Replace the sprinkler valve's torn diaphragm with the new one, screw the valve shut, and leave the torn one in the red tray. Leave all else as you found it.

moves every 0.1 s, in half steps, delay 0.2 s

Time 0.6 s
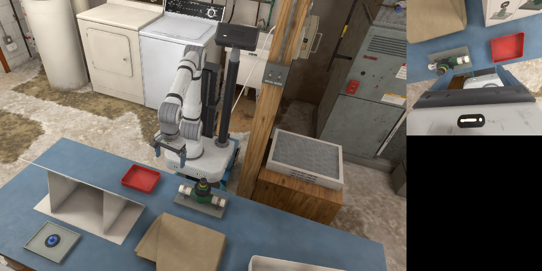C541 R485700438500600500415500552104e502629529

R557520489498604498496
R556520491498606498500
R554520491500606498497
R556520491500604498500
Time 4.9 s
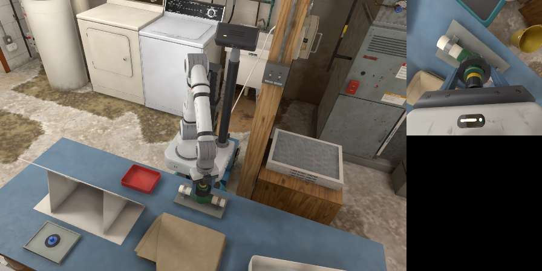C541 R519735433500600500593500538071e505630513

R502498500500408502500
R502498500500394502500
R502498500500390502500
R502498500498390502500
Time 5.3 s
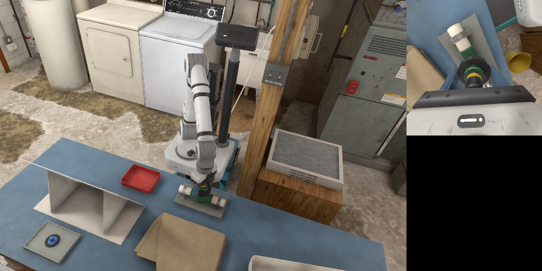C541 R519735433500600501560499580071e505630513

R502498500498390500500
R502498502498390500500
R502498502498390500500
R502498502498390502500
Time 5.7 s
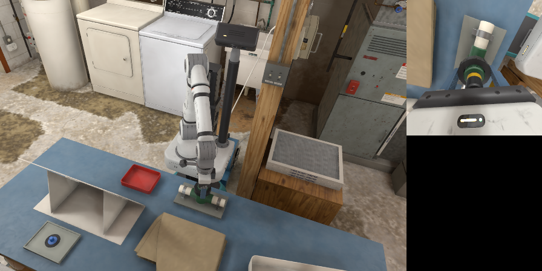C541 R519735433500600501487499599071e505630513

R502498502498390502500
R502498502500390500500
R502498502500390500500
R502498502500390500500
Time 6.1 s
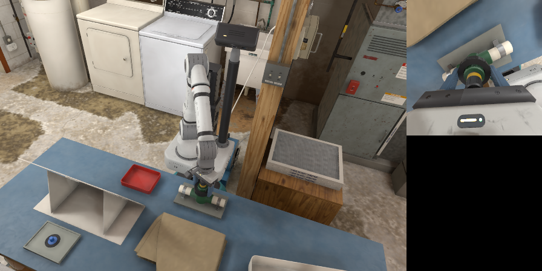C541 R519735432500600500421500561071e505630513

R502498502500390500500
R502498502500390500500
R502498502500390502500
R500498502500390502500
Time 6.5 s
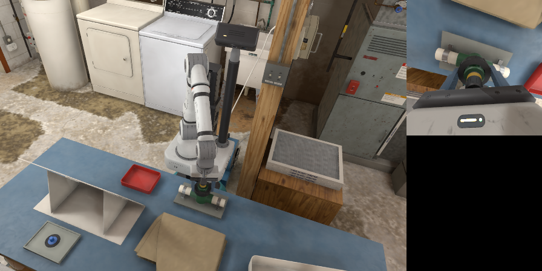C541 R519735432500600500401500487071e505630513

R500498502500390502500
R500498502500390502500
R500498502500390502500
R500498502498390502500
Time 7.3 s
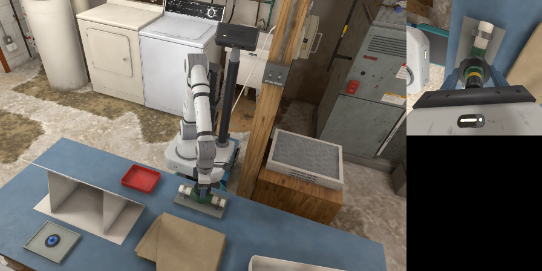C541 R519735433501600501512501401071e505630513

R500498502498390502500
R500498500498392500500
R500498500498394500500
R500498500498408500500
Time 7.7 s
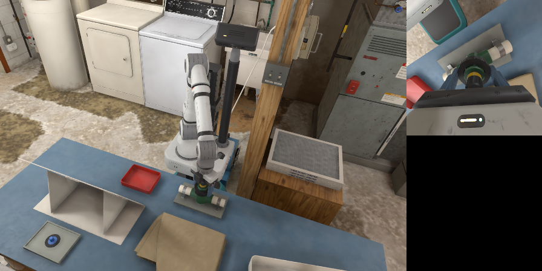C541 R519735433500600501579501438071e505630513

R500498500500428500500
R500498500500460500500
R502498500500484500500
hold
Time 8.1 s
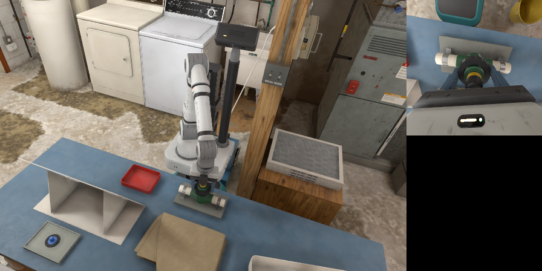C541 R519735433500600500600500493071e505630513

hold
R502498500500504500511
R502498500500510500500
R500498500500524500500
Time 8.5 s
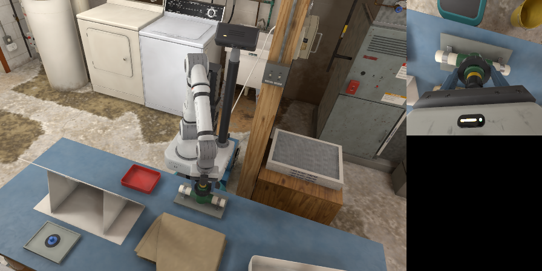C541 R519735433500600500600500496071e505630513

R500498502500540500500
R500500502500568500500
R500500500500594498500
R500500500500606498500
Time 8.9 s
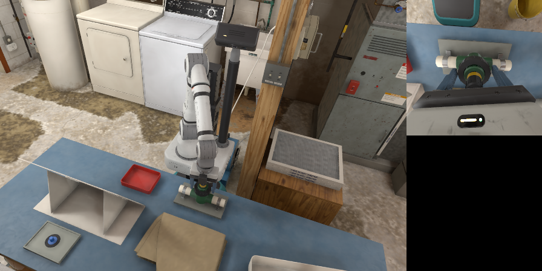C541 R519734433500600500597500475082e505630513

R500500500500608500500
R500500500500608500500
R500500500500608500500
R500500500500608500500
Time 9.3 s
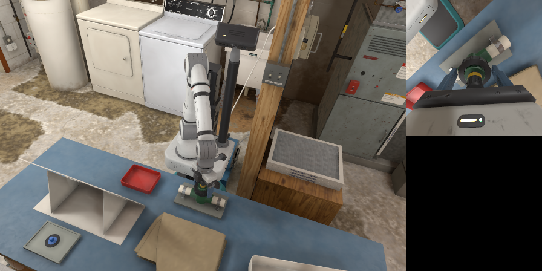C541 R519735433500600500553500415082e505630513

R500500500500608500500
R500500500500608498500
R500500500500608498500
R500500500500608500500
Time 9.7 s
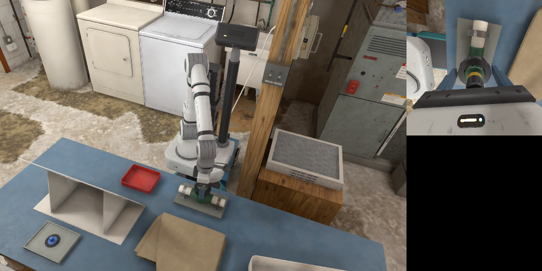C541 R519735433500600500479500402082e505630513

R500500500500608500500
R500498500500608500500
R500498500500608498500
R500500500500608498500
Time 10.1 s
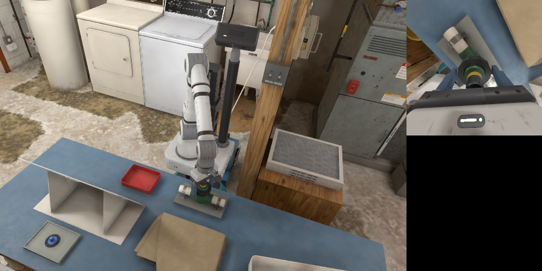C541 R519735433500600500416500445082e505630513

R500500500500608498500
R500500500500608500500
R500500500500608500500
R500500500500608500500
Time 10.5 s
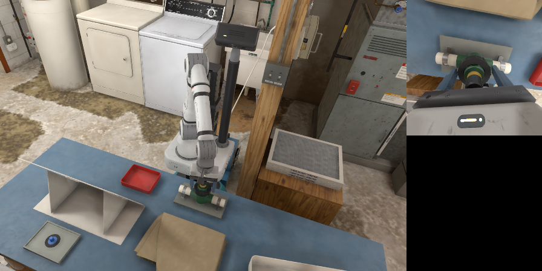C541 R519735433500600500402500520082e505630513

R500500500500608498500
R500500500500608498500
R500500500500608500500
R500498500500608500500
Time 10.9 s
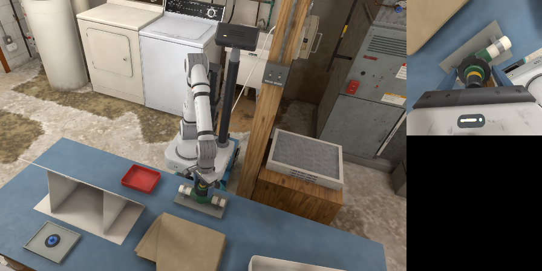C541 R519735433500600500444500583082e505630513

R500498500500608500500
R500500502500608498500
R500500500500608498500
R500500500500610500500
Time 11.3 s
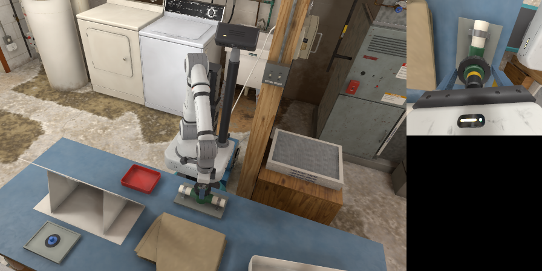C541 R519734433500600501518500598082e505630513

R500500500500606500500
R500500500500586500500
R500500500500564500476
R500500500500538500500
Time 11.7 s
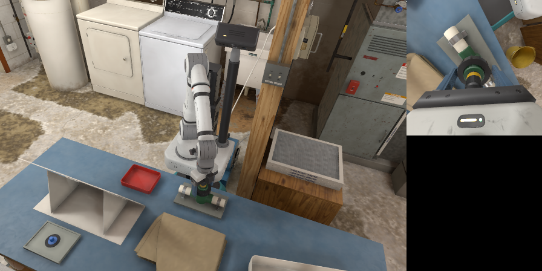C541 R519735433500600501581500558082e505630513

hold
R500498500500488500500
R500498500500464500500
R500500500500432500500
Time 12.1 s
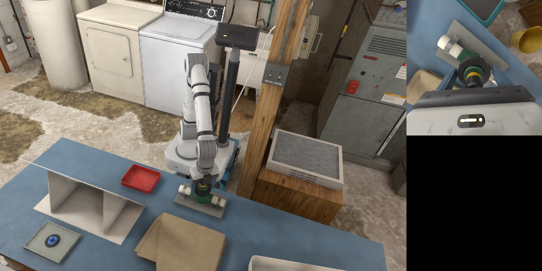C541 R519735433500600501592500539082e505630513

R500500500500406500500
R502500500500394500500
R502500500500392500500
R502500500500392502500
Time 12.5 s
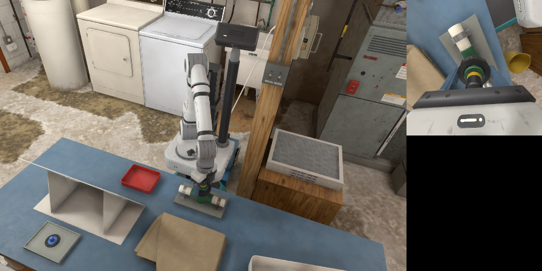C541 R519734433500600501560499580070e505630513

R502500500498392502500
R502500502498392502500
R502500502498390502500
R502500502498390502500
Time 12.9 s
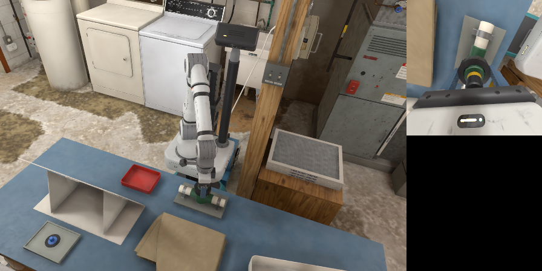C541 R519734433500600501486499599070e505630513

R502500502498392500500
R502500502498392500500
R502500502500390500500
R502500502500390500500
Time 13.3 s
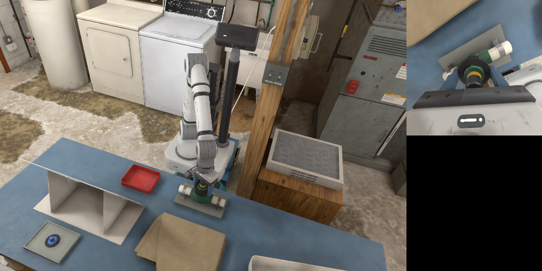C541 R519734432500600501421500561070e505630513

R502500502500392500500
R502500502500392500500
R502500502498392500500
R500500502498392502500
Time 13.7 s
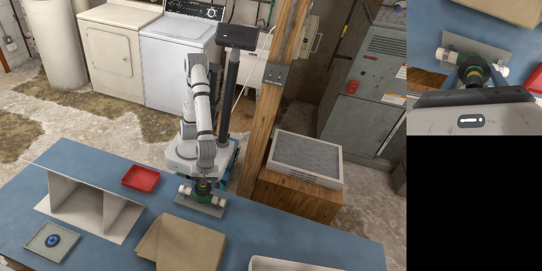C541 R519734432500600501401500487070e505630513

R500500502500392502500
R500500502500390502500
R500500502500390502500
R500500502500392502500
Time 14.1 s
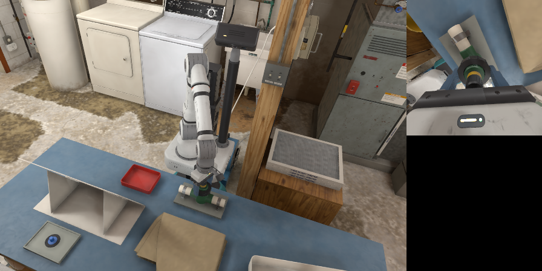C541 R519734432500600500439501421070e505630513

R500500502498392502500
R500500502498390502500
R500500502498390502500
R500500502498392502500
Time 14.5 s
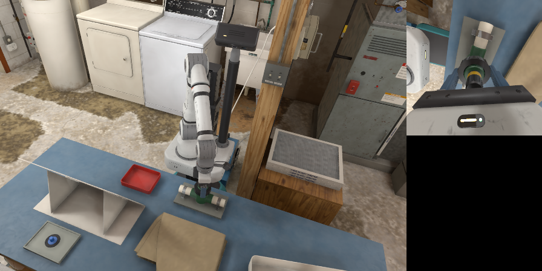C541 R519734433501600501512501401070e505630513

R500500502498392502500
R500500500498392502500
R500500500498394500500
R500500500498408500500
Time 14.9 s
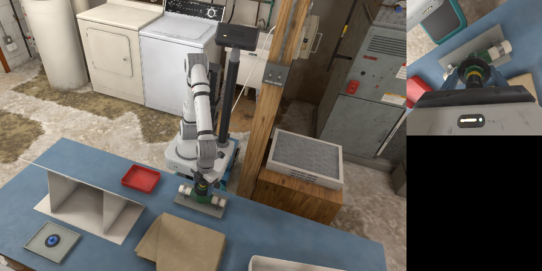C541 R519734433500600501579501438070e505630513

R500500500498428500500
R500500500498460500500
R500500500498484500500
hold
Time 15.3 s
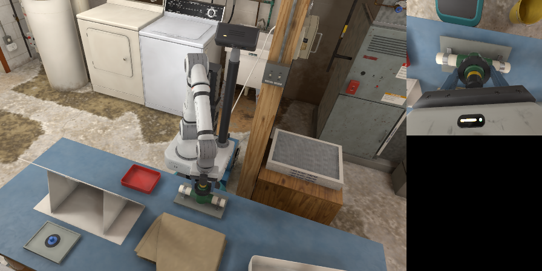C541 R519734433500600501600500493070e505630513

hold
R500500500498504500512
R500500500498510500500
R500500500498524500500
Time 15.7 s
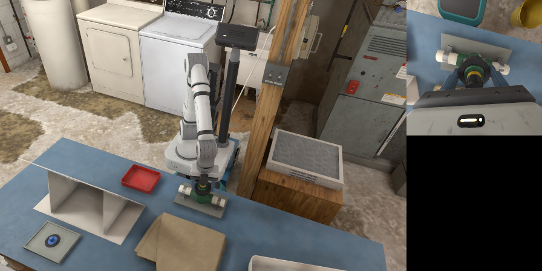C541 R519734433500600501600500496070e505630513

R500500500500540500500
R500500500500568500500
R500500500500592498500
R502498500500604498500
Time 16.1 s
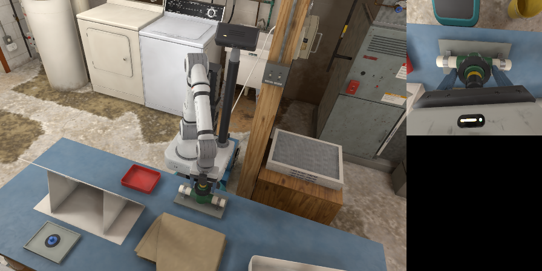C541 R519734433500600500597500474082e505630513

R500498500500608500500
R500500500500608500500
R500500500500608500500
R500500500500608500500
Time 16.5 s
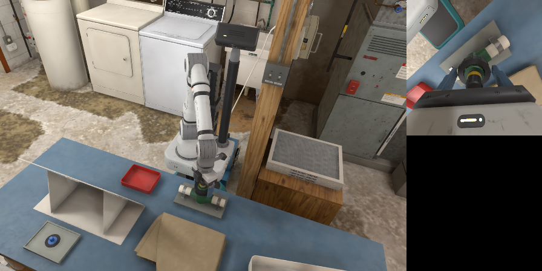C541 R519734433500600500553500415082e505630513

R500500500500608500500
R500500502500608498500
R500500500500608498500
R500500500500608500500
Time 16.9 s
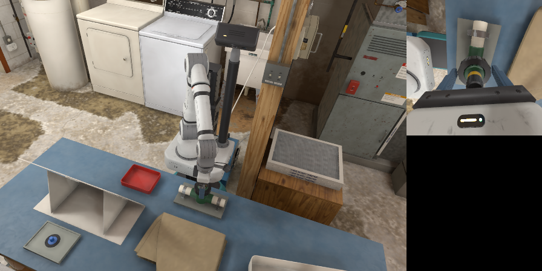C541 R519734433500600500479500402082e505630513

R500500500500608500500
R500500500500608500500
R500500500500608498500
R500500500500608498500
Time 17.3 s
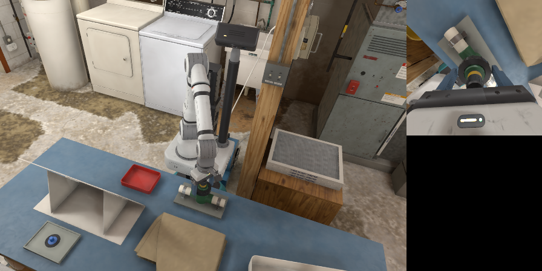C541 R519734433500600500416500445082e505630514

R500498500500608498500
R500498500500608500500
R500500500500608500500
R500500500500608500500
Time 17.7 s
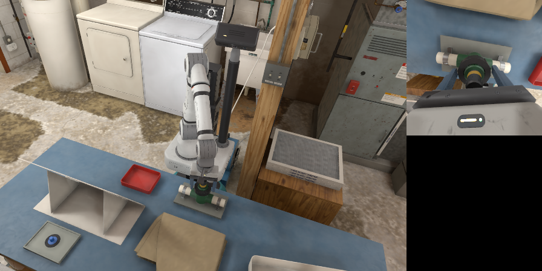C541 R519734433500600500402500520082e505630514

R500500500500610498500
R500500500500608498500
R500500502500608498500
R500500500500608500500
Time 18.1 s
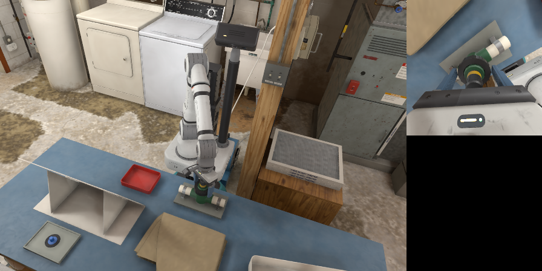C541 R519734433500600500445500583082e505630513

R500500500500608500500
R500500500500608500500
R500500500500608500500
R500498500500608500500
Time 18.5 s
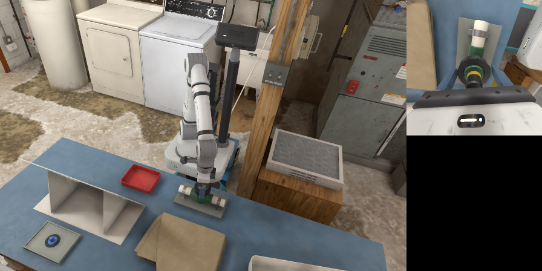C541 R519734433500600500519500598082e505630513

R500500500500604498500
R500500500498586498500
R500500500500564500476
R500498500500538500500
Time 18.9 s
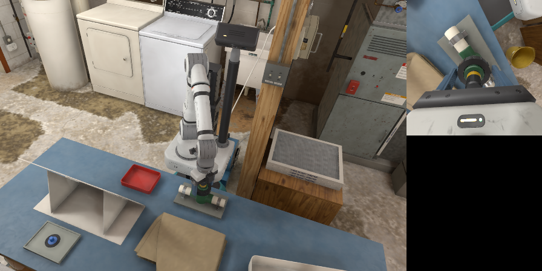C541 R519734433500600500581499559082e505630513

R500500500500516500500
R500500502500490500500
R500500502500464500500
R500500502500432502500
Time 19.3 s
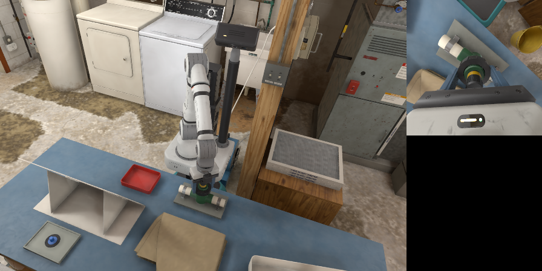C541 R519734432500600500592500539071e505630513

R500500502500406502500
R500500502500392502500
R500500502500390502500
R500500502500390502500
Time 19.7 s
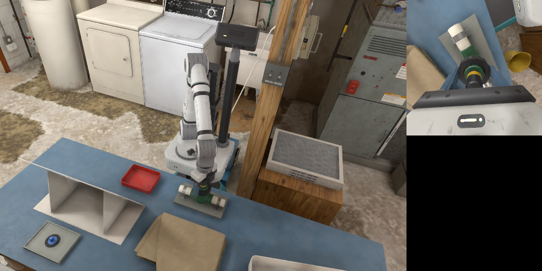C541 R519734433500600500561499580070e505630513

R500500502498390502500
R500500502498390502500
R500500502498390502500
R500500502498390500500
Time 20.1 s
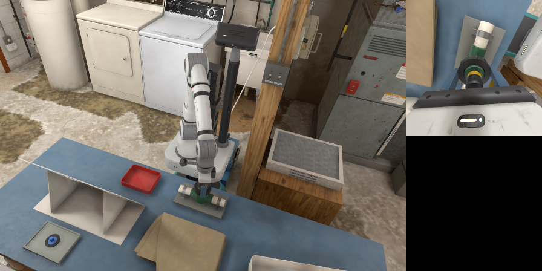C541 R519734433500600501486499599070e505630513

R500498502500390500500
R500498502500390500500
R500498502500392500500
R500498502500392500500
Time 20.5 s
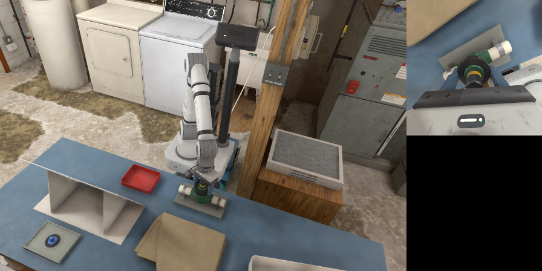C541 R519734433500600500420500560070e505630513

R500498502500392500500
R500498502500390502500
R500498502500390502500
R502498502500392502500
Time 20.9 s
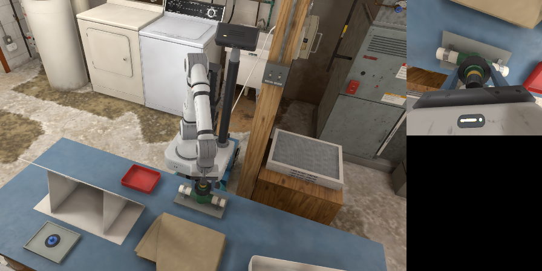C541 R519734433500600501401500487070e505630514

R502498502498392502500
R502498502498390502500
R502500502498390502500
R502500502498392502500
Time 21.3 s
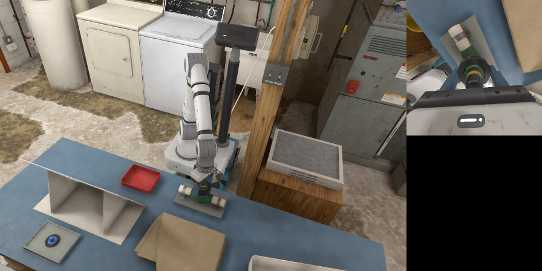C541 R519733433500600501439501421070e505630514

R502498502498392502500
R502498502498390502500
R502498502498390502500
R502498502498392500500
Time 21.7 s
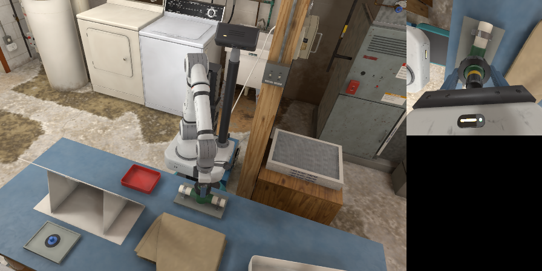C541 R519733433500600501512501401070e505630513

R502498502498392500500
R502498502500390500500
R502498502500394500500
R502498502500408500500
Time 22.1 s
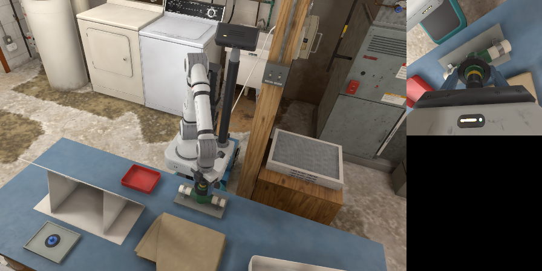C541 R519733433500600500578501438070e505630514

R502500502500428500500
R502500502500458500500
hold
hold
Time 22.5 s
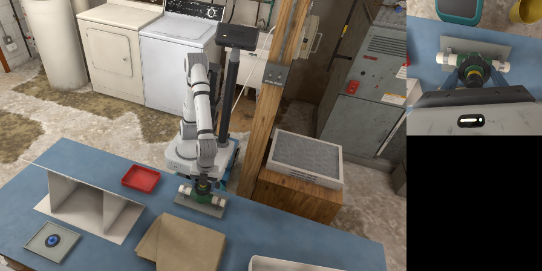C541 R519733433500600500600500493070e505630514

hold
R502500502500504500512
R502500502500510500500
R502500502500524500500
R500498500500542500500
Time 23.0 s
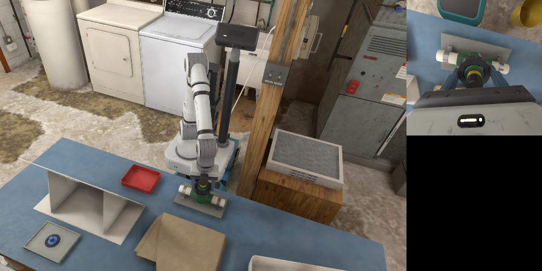C541 R519733433500600500600500495070e505630514

R498498500500572500500
R500500500500598500500
R500500500500610500500
R500500500500614498500
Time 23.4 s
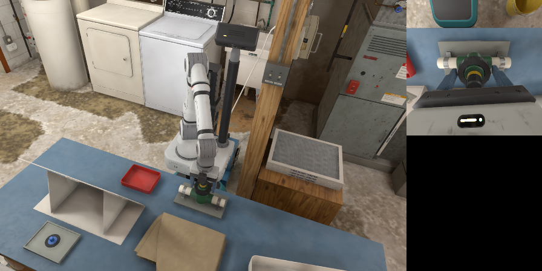C541 R519733433500600500594500466082e505630514

R500500500500614498500
R500500500500614500500
R500500500500614500500
R500500500500614500500
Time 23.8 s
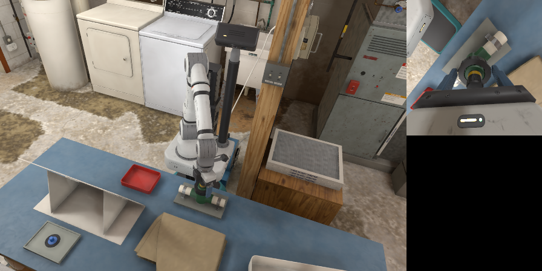C541 R519733433500600500540500408082e505630514

R500498500500612498500
R500498500500608498500
R500500500500592500500
R500500500500568500476
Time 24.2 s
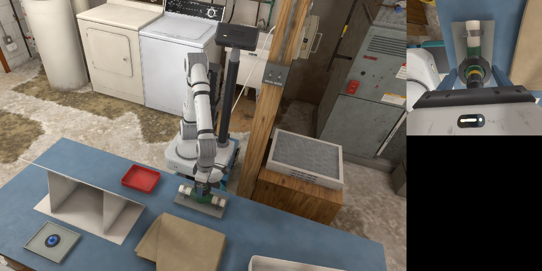C541 R519733433500600500461500408082e505630514

R500500500500540500500
hold
R500500500500488500500
R502500500500462500500
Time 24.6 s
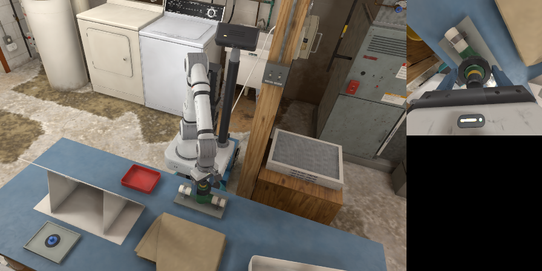C541 R519733433500600500421500439078e505630514

R502498500500428500500
R502498500500400500500
R502498500500386500500
R502498500500384502500
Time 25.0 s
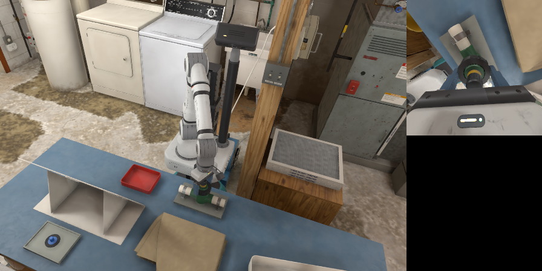C541 R519733433500600500438500422070e505630514

R502496500500384502500
R502496502500384502500
R502496502500384502500
R502496502500382500500
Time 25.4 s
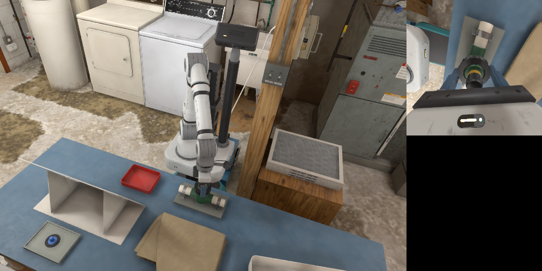C541 R519733432500600500514500401070e505630514

R502494502500382500500
R502496502500388500500
R502498502500402502500
R500498500500424500500
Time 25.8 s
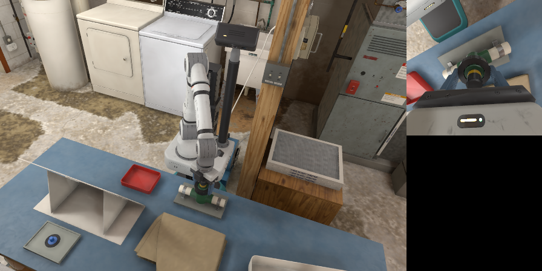C541 R519733432500600500582500443070e505630514

R500498500500456500500
hold
hold
hold
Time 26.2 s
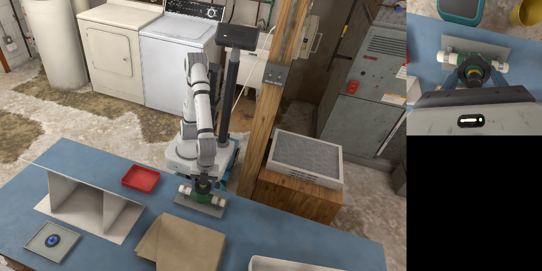C541 R519732433500600500600500495070e505630514

R500502500
R500504500500500500511
hold
hold
hold
